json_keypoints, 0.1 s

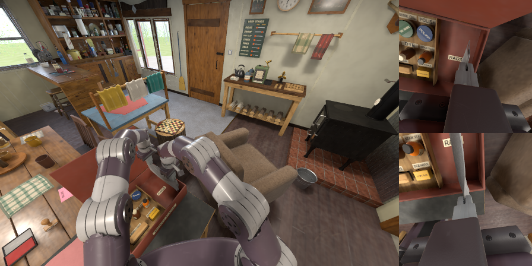R 457 86 233, 0 0 -100, 78 -63 -1, 3. L 584 228 236, 4 5 -100, 78 -62 0, 2. Base. Camera 29 -9 894, 77 -10 -63, -13 -99 0
{"right": {"points": [457.4, 85.6, 353.4, 448.1, 93.1, 233.5, 465.7, 78.9, 233.3]}, "left": {"points": [579.2, 222.2, 356.0, 592.3, 221.0, 236.2, 574.9, 235.0, 236.2]}, "base": [0.0, 0.0, 0.000]}

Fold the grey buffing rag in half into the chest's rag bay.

{"right": {"points": [474.4, 90.8, 340.4, 464.1, 98.6, 220.5, 483.2, 83.5, 220.3]}, "left": {"points": [592.7, 225.3, 343.4, 607.2, 227.6, 223.9, 591.6, 240.1, 223.9]}, "base": [0.1, 0.0, 0.000]}
